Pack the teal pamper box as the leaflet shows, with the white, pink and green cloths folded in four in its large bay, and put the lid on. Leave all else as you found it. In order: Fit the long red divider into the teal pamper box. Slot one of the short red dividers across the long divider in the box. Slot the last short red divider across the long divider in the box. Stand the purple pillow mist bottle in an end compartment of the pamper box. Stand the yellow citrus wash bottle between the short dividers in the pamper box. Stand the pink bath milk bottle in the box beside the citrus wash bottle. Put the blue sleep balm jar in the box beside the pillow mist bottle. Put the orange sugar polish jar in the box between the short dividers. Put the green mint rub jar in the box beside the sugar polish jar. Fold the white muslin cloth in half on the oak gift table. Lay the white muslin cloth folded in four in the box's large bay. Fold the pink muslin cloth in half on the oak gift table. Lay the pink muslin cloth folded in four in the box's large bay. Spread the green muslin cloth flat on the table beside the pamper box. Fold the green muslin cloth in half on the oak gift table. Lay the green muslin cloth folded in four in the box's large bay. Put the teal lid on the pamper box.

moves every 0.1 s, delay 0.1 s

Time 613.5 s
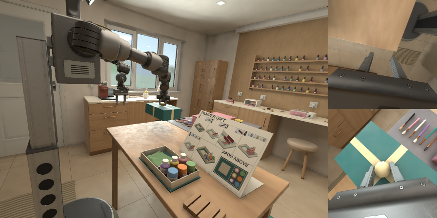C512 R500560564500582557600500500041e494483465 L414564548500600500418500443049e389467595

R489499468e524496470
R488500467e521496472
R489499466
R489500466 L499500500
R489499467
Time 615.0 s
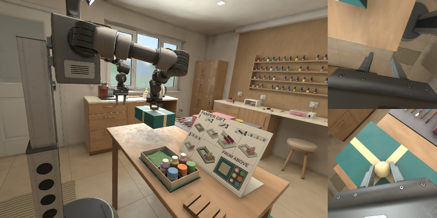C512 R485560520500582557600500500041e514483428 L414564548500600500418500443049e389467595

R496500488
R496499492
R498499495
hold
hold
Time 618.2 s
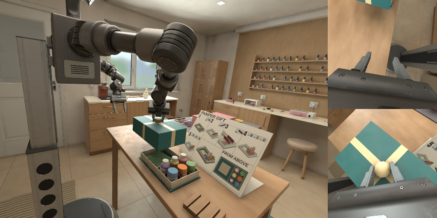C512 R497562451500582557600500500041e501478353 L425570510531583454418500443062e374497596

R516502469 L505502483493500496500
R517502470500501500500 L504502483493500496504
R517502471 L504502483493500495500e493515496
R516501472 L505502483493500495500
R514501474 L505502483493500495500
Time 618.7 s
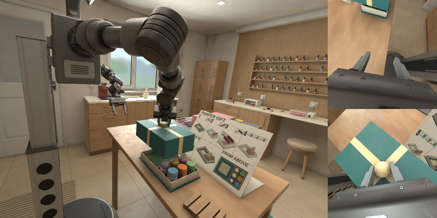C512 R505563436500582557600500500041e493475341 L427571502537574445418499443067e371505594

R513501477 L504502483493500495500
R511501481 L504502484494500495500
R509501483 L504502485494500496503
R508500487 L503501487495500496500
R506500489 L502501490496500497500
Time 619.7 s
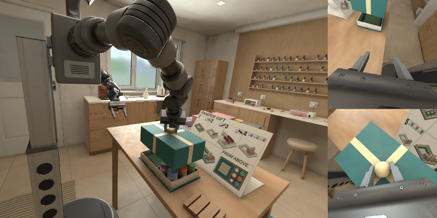C512 R512564422500582557600500499041e487473335 L430573491544562435417499444070e368516590

hold
R500501500
R500502500
R500505500
R500508500
R499511500
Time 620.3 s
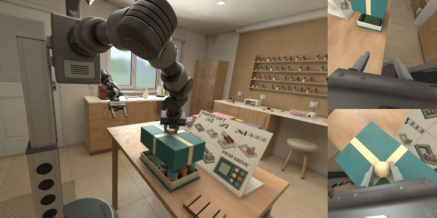C512 R512566422500582557600500499041e488474336 L430573491544562435417499444070e368516590

R499513500
R500515500
R500515500
R500515500
R499514500
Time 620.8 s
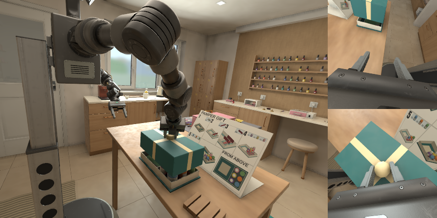C512 R512573423500582557600500499041e490477339 L430573491544562435417499444070e368516590

R499512499
R500510500
R500507500
R500504500
hold
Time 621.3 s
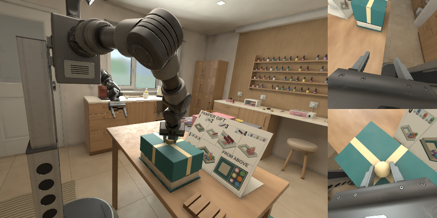C512 R512578423500582557600500499041e491479341 L430573491544562435417499444070e368516590

R499500500
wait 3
R499500500
R499501500
R499502500
R500502500
R500502500
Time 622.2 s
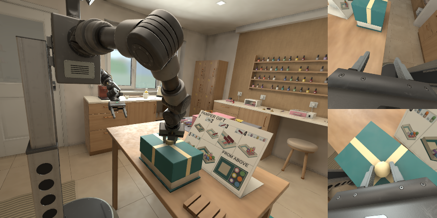C512 R512579423500582557600500499041e492479341 L430573491544562435417499444070e368516590

R500502500
R499503500
R499503500
R499503500
R500503501e503499503
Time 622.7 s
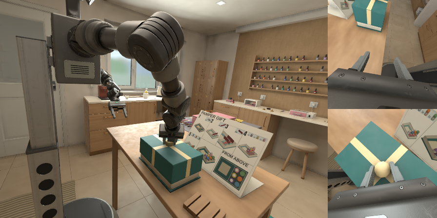C512 R512580422500582557600500499041e492480342 L430573491544562435417499444070e368516590

hold
hold
hold
hold
R499501499
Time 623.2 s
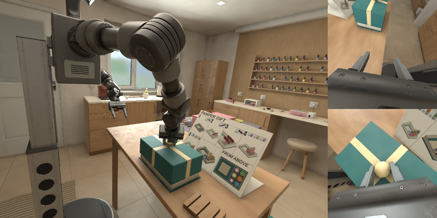C512 R512581423500582557600500499041e493479342 L430573491544562435417499444070e368516590

R500503499
R500505500
R500505500
R500506500
R500506500
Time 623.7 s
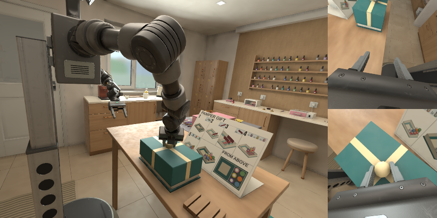C512 R512584423500582557600500499041e494481343 L430573491544562435417499444070e368516590

R499507500
R499507500
R500506500
R500504500
R499503500
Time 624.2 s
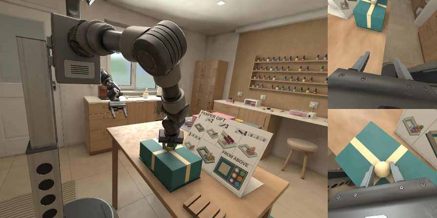C512 R512587423500582557600500499041e495482345 L430573491544562435417499444070e368516590

R499502500
hold
R500500500
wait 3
R500500500
R500501500
R500502500
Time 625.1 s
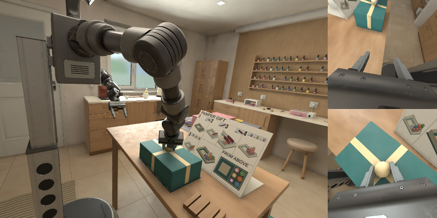C512 R512588423500582557600500499041e495483345 L430573491544562435417499444070e368516590

R500503500
R500504500
R500505500 L500500500
hold
hold
R500502500
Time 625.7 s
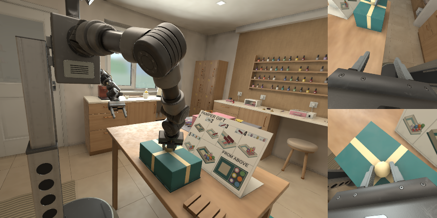C512 R512588423500582557600500500041e495483345 L430573491544562435417499444070e368516590

R500500500500500500529
hold
hold
hold
hold
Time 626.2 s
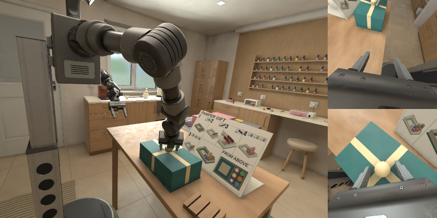C512 R512588423500582557600500500070e495483345 L430573491544562435417499444070e368516590

hold
R500499500
R500496498
R500492495
R500485490
R499479485
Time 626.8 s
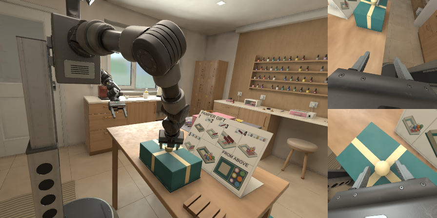C512 R512585421500582557600500500070e493481343 L430573491544562435417499444070e368516590

R499470481
R500464479
R500460480
R500460482
R500464485
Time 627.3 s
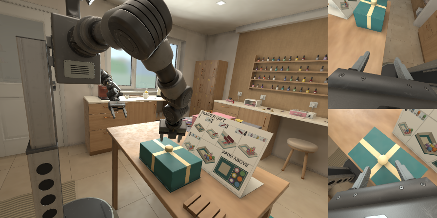C512 R512568411501582557600500499070e482472331 L430573491544562435417499444070e368516590

R500471488
R500480491
R501487494
R500494497
hold
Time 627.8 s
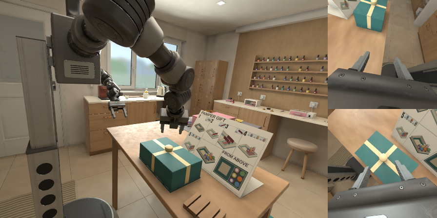C512 R512558407500582557600500499070e476469326 L430573491544562435417499444070e368516590

hold
hold
hold
hold
hold
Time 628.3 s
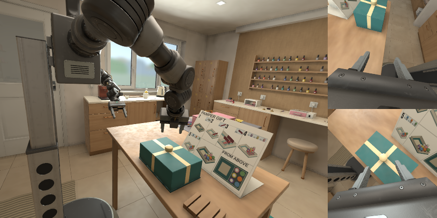C512 R512558407500582557600500500070e475469326 L430573491544562435417499444070e368516590

hold
hold
hold
hold
hold
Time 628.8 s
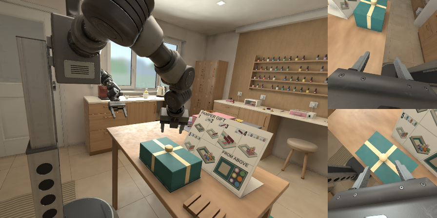C512 R512558407500582557600500500070e475469326 L430573491544562435417499444070e368516590

done
